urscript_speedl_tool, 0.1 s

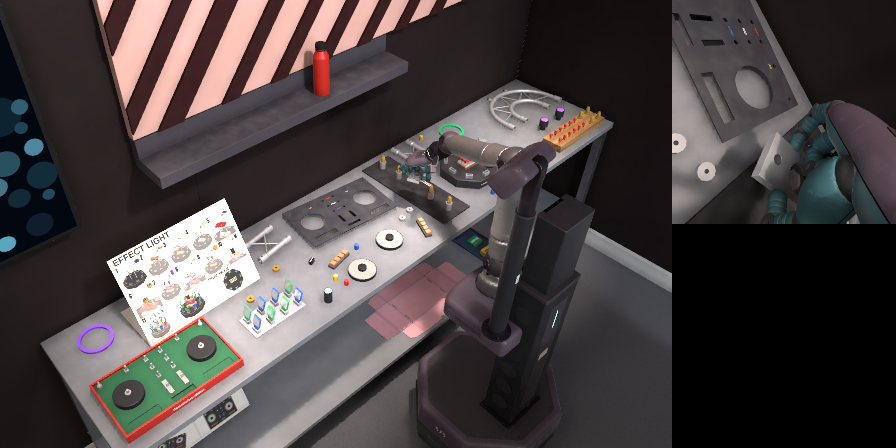R 280 1438 1853, 8 98 18, -91 0 42, 24, tips 17 20 106, 16 74 107, 6 45 63, -10 43 56, -22 41 51. Base. Camera 1588, -1 67 75, 100 1 0

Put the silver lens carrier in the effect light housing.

speedl(in_tool([-0.266, -0.074, 0.043, 0.18, 0.04, 0.41]), a=5)
rq_move(231)
set_thumb([0.000, 0.000, 0.000])
set_index([0.000, 0.000, 0.000])
set_middle([0.000, 0.000, 0.000])
set_ring([0.000, 0.000, 0.000])
set_little([0.000, 0.000, 0.000])
set_base([0.000, 0.000, 0.00])
